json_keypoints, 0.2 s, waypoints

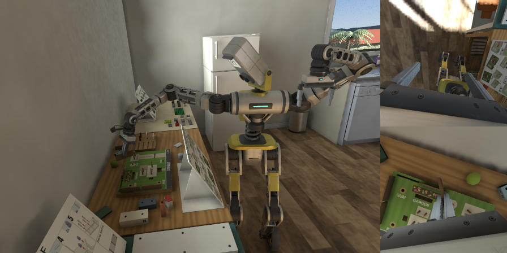R 154 -754 911, 20 -27 -94, -75 -66 3, 5. L 289 182 1223, 0 0 -100, 0 -100 0, 110. Base. Camera 1264 -259 1540, -92 -9 -39, -7 100 -5
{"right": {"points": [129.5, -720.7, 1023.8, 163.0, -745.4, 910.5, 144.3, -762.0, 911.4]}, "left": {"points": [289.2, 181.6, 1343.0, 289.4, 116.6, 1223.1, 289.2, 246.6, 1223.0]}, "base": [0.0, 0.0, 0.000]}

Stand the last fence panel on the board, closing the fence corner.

{"right": {"points": [147.5, -722.9, 1022.8, 183.2, -743.4, 909.6, 170.7, -759.1, 910.3]}, "left": {"points": [289.3, 181.6, 1343.1, 289.4, 116.5, 1223.2, 289.3, 246.5, 1223.1]}}
